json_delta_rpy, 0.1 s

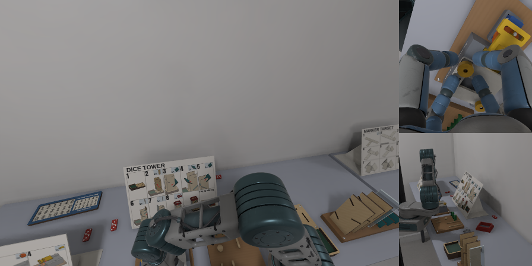R 131 348 88, 0 0 -100, 98 22 0, 36, tips 0 -27 157, 27 0 157, 0 28 157, -27 0 157. Base. Camera 24 188 778, 78 23 -58, 29 -96 0

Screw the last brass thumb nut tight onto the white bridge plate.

{"arm": {"rotation": {"roll": 0.1, "pitch": 0.1, "yaw": 12.5}, "grip": 0.23}}
